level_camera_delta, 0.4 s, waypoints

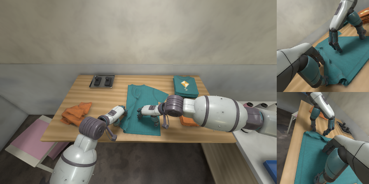R 61 645 331, 1 100 0, -86 1 50, 91, tips 22 2 154, 30 113 155, 6 113 155. L -108 638 341, 11 97 23, -41 25 -88, 44, tips 21 -26 153, 30 -90 155, 5 -90 154. Base. Head 0 48. Camera 671, 0 74 67, 100 0 0

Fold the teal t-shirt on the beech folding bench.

R500503500500500500501t500500500i500500500m500500500 L501502501500500500501t500501500i500500500m500500500 B500500500
